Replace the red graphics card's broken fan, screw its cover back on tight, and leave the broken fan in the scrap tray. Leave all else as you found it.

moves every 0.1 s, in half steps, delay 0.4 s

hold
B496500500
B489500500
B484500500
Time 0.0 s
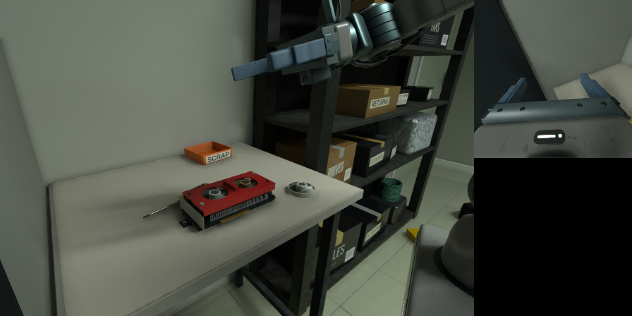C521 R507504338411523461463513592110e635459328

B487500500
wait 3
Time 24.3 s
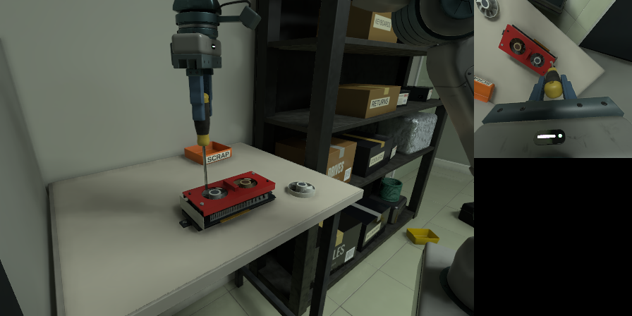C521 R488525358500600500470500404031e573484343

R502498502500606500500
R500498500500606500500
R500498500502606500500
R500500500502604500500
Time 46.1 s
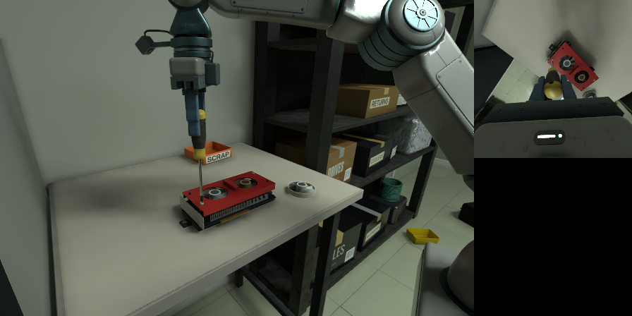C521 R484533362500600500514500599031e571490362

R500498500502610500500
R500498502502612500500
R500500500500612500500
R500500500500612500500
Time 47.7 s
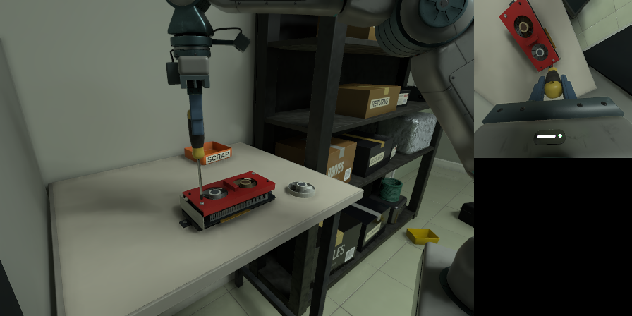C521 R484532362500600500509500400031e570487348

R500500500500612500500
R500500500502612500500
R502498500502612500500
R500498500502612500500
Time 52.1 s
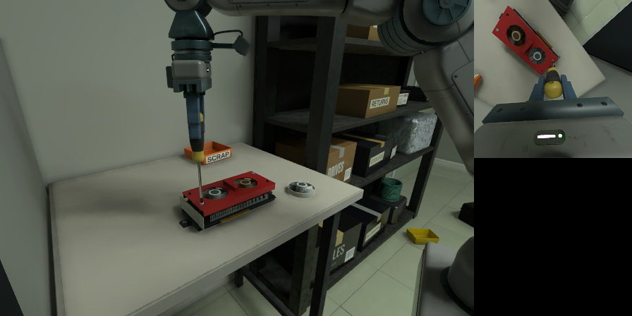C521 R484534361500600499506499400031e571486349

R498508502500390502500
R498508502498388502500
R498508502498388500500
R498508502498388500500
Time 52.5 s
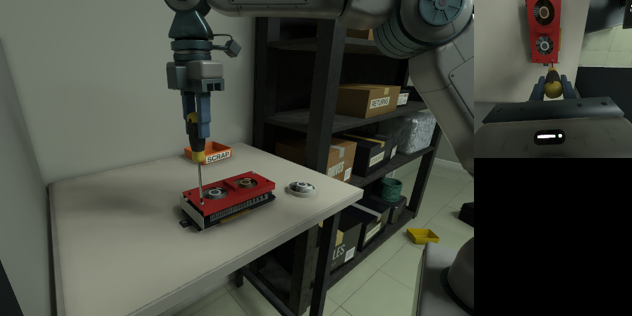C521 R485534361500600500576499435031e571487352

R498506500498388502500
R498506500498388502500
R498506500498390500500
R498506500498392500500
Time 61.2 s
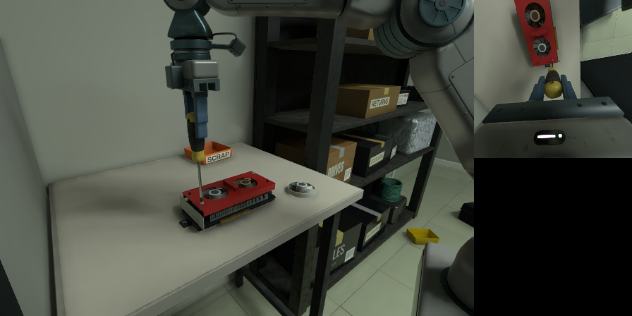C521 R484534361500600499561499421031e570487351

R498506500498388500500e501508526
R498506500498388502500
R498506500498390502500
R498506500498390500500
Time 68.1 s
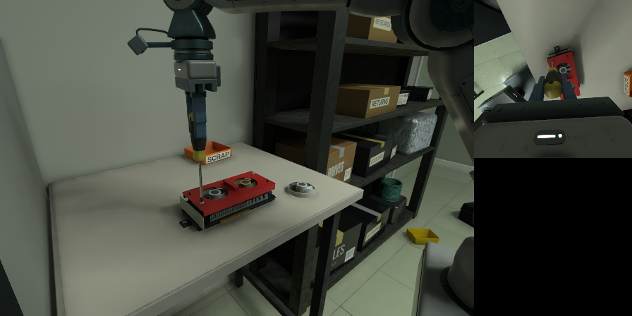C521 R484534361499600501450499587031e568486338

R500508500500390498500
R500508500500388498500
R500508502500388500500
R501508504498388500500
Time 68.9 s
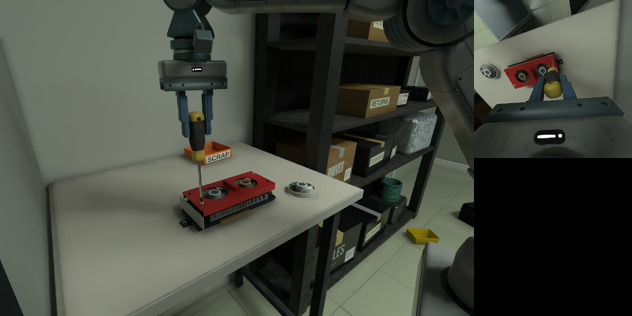C521 R484534361499600500414499448031e570486344

R498508502500388500500
R498508502500388500500
R498508502500388500500
R498508502500390500500
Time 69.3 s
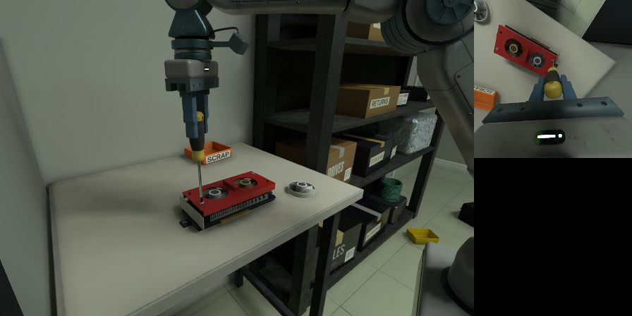C521 R484534361499600499476499403031e571486347

R498508502498390500500
R498508502498388502500
R500508502498388502500
R498506500498388502500
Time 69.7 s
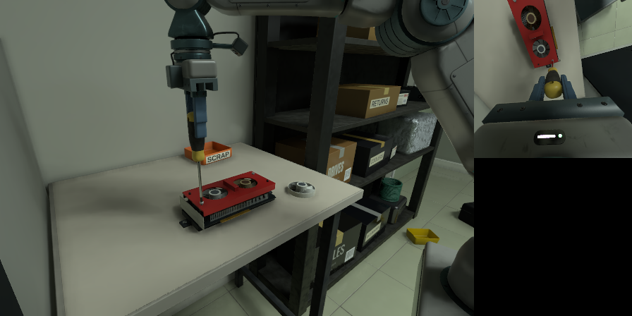C521 R484534361500600500553500415031e571487350

R498506500498388500500
R498506500498388500500e501510524
R500506500498390502500
R500506500498390502500
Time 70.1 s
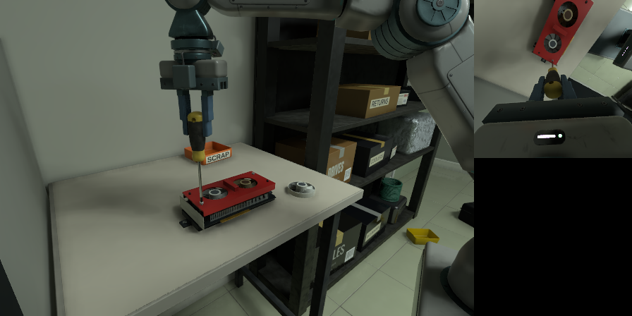C521 R485534361500600500598500478030e571487354

R498506500498390500500
R498506500498400500500
R500506502498416500500
R500506502498436500500
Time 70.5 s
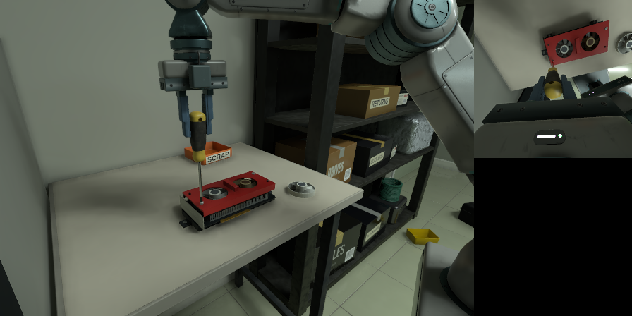C521 R484534361500600500584500554030e571489358

R500506502498454500500
R500506502500474500500
hold
R500506502
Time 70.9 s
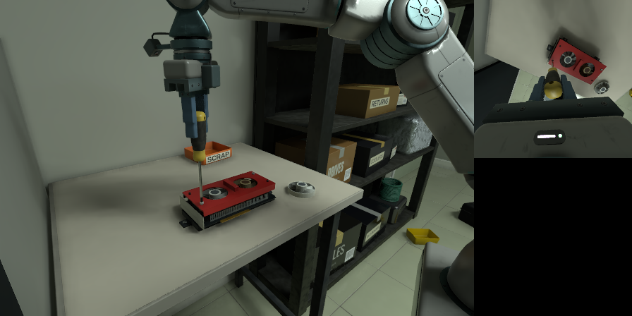C521 R484534361500600500530500595030e571490361

hold
hold
R500500502
R500496502
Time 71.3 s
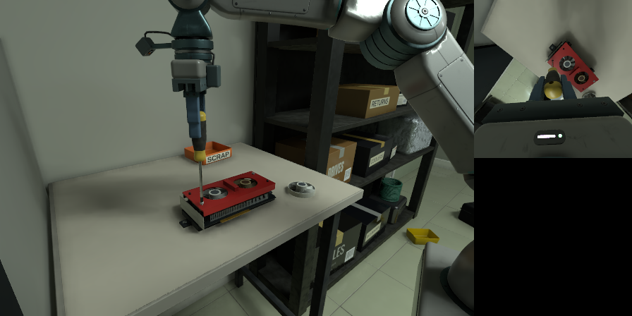C521 R485534361499600500509500600030e571490362

hold
hold
hold
R500496500
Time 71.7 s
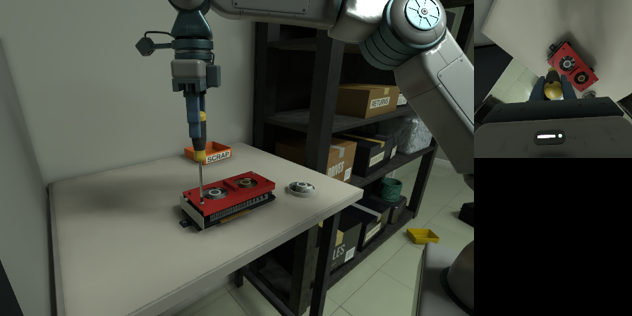C521 R484534362500600500509500600030e571490362

hold
hold
hold
R502496500
hold
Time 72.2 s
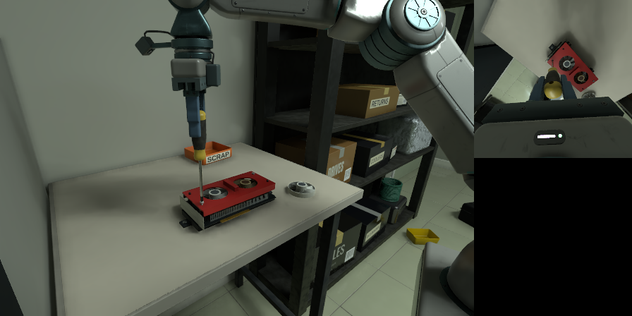C521 R484533362500600500509500600030e571490362

R502496500
hold
hold
R502492502500522500500
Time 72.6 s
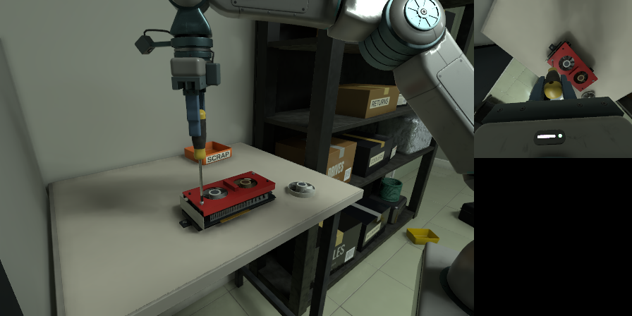C521 R485533362500600500509500600030e571490362

R502484502500548500500
R502478502500576500500
R502480504500596500500
R510486513502606498500
R519490524502610498500
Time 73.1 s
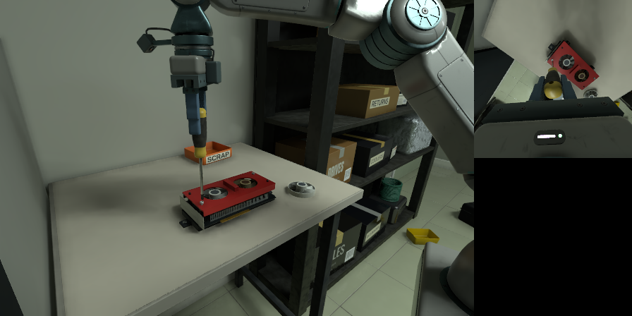C521 R485532362500600500519500598030e571490362

R524492529502610500500
R526494533502610500500
R526496533502610500500
R526498533502610500500
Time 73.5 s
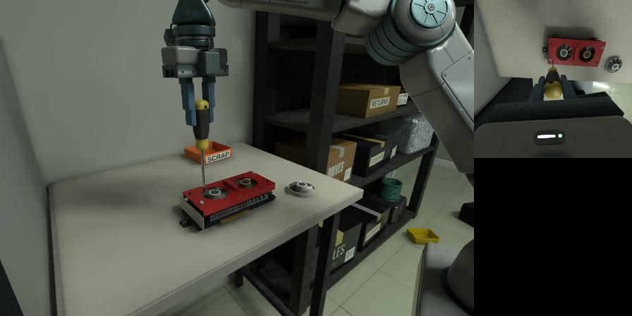C521 R486529363500600500570500571030e572489359

R528500533502608500500
R526498533502608500500
R526498533500610498500
R526498533500610498500
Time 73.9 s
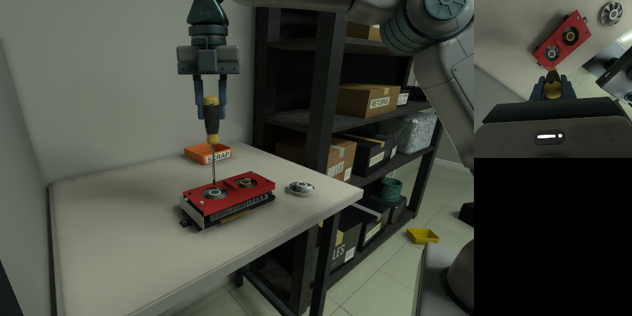C521 R491528369500600500600500499030e576485357

R527500535502610500500
R526500533502610500500
R528498531502610500500
R526498533502610498500
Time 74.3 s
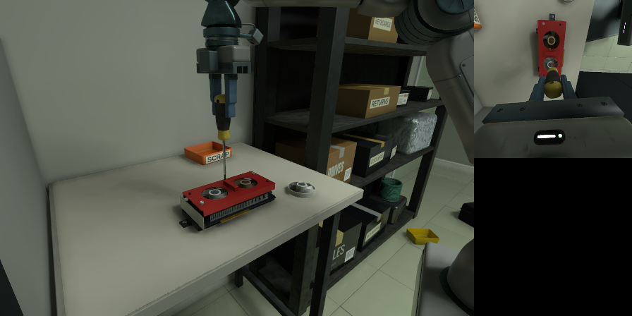C521 R497528377500600500562500422030e580482355

R526498533502608500500
R527500535502608500500
R528498533500610500500
R526498531500610500500
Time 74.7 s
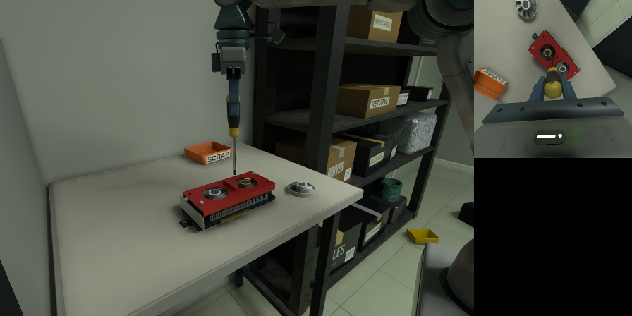C521 R502528384500600500488500401030e584480354

R524498529502610500500
R522498527502610498500
R521500526502610498500
R519500524502610500500
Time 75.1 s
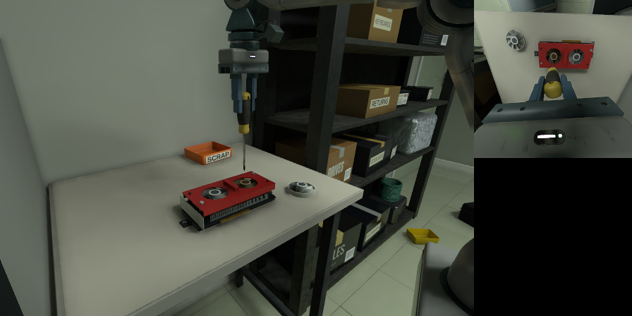C521 R508528391500600500421500439030e586479352

R514498518502610500500
R512498515500610500500
R509500511500608500500
R509500511502608500500
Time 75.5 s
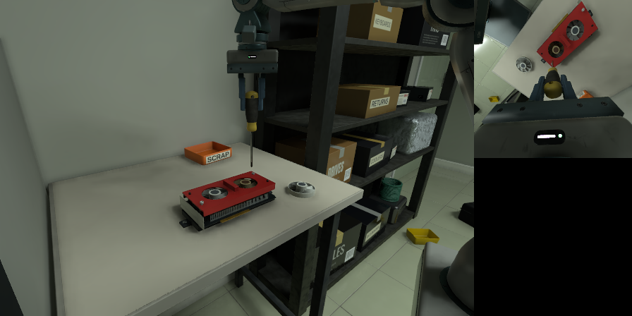C521 R512528397500600500401500514030e586478351

R505498505502610498500
R502498502502610498500
R500500500502610500500e498500496
R500498500502606500500
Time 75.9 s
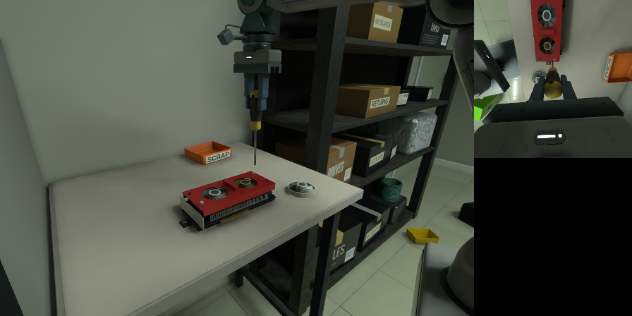C521 R515528400500600500440500580030e586478350

R500498502500588500500
R500498500500564500500
R502500500502536500500
hold
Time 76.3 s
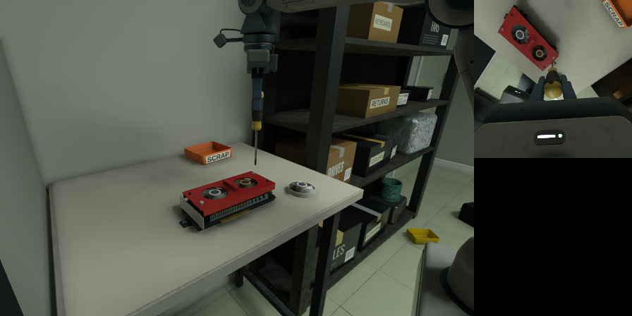C521 R515528401500600500505500600030e585478349

hold
hold
hold
R500498500
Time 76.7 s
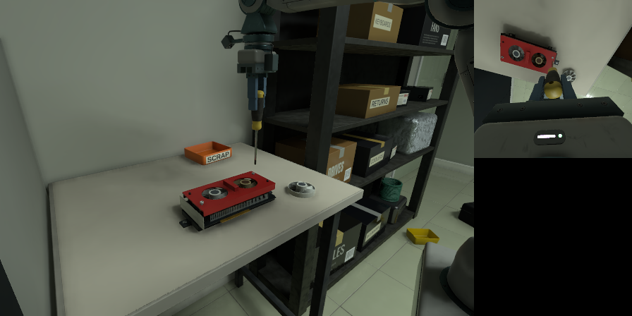C521 R515528401500600500551500586030e585478348

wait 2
R498510502
R495522505
R493526505
R495520505
R498510502
hold
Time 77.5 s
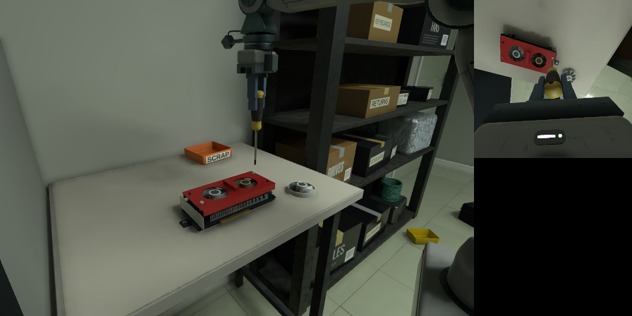C521 R515528401500600501552500586030e585478348

hold
hold
R500500500
R502504498
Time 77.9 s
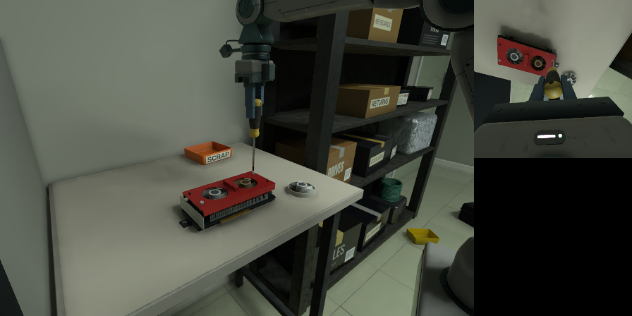C521 R514533402500600501552500586030e583479348

R502508498
R502508498
R502508500
R502508498498500500500
R500498500
hold
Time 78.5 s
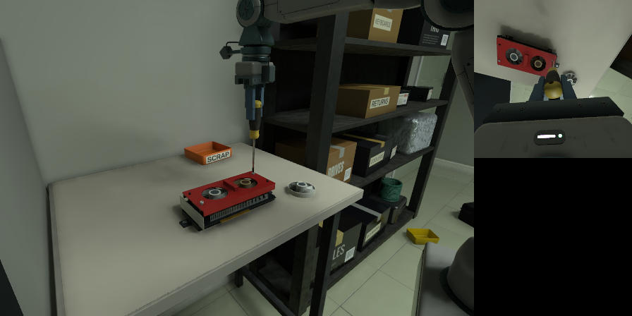C521 R514534402500600501552500586030e584479348

hold
R500500500500500500500
hold
hold
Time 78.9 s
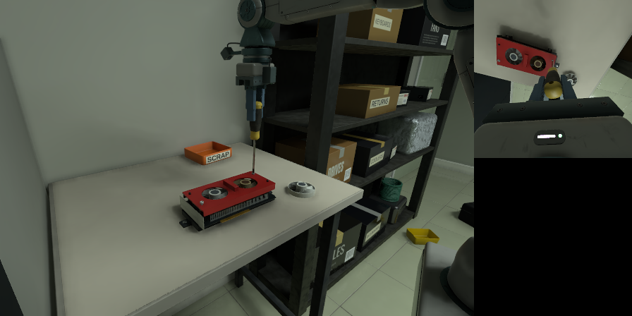C521 R514534402499600501552500586030e584479348

R502502500500502500500
R502506500500500500500
R500506500498486500500
R498506500498468500500
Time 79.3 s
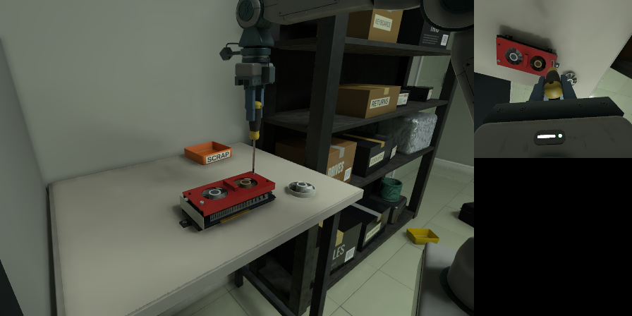C521 R514534402500600500552500586030e583479348

R498506498498446500500
R500506498498426500500
R500506498498406500500
R500506500498394500500
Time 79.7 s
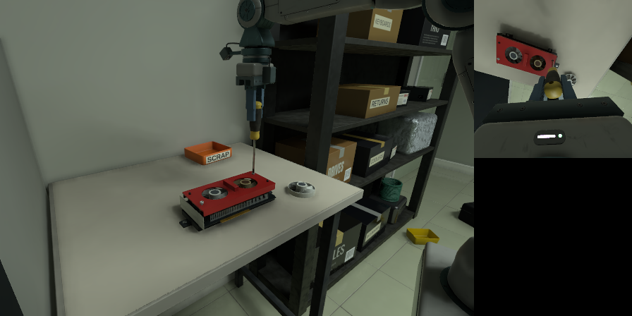C521 R514534402500600500546500589030e584479348

R500506500498386500500
R500506500498386498500
R500506500498398498500
R500504500498414500500
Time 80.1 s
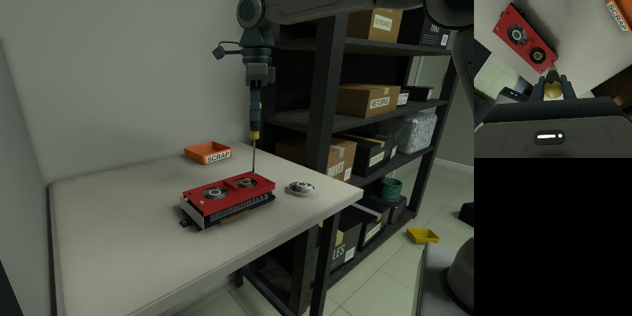C521 R514534402499600501492499600030e585479349

R500504502498434500500
R500504502498452498500
R498504500500474498500
R500504500
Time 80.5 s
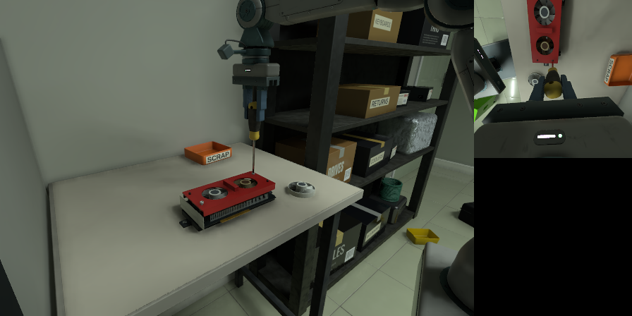C521 R514535401499600501426499567030e586478351

hold
hold
R502496502500502500500
R504490501500506500500
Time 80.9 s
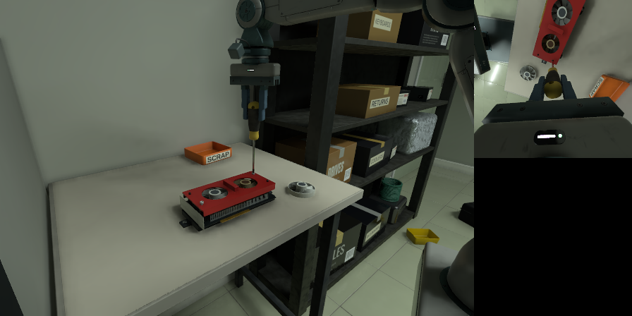C521 R514535402500600500410500543030e587479353

R504486501500518498500
R500490500500532498500
R498496498502548500500
R500498500502562500500
R500498500502576500500
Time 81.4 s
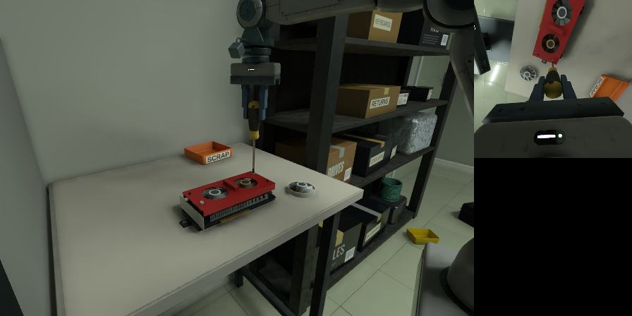C521 R514534402499600500410500544030e587478353

R500500502500588500500
R500498500502594500500
R500498498502596500500
R500498498502596498500
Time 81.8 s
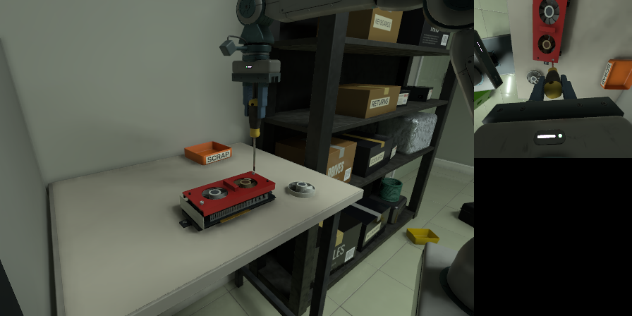C521 R514533402500600500429500571030e586478352

R500500500500594500500
R500498502500584500500
R502498500502568500500
R500498500502540500500
